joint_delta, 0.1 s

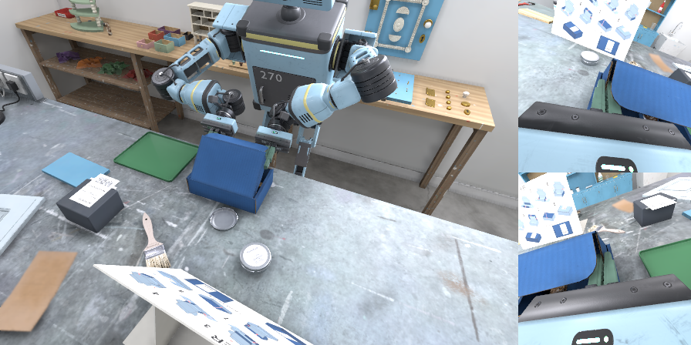R joints 87 32 -85 123 -6 -91 89, 551 -98 114, 96 -1 -29, -3 -100 -5, 2. L joints 127 18 -129 123 17 -93 133, 547 104 115, 96 8 -27, 10 -99 6, 2. Torso joints 449. Base. Camera 1161 338 698, -67 -28 -69, -40 92 2

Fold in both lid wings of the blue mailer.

R491500485498460496512498 L472503509497467467490498
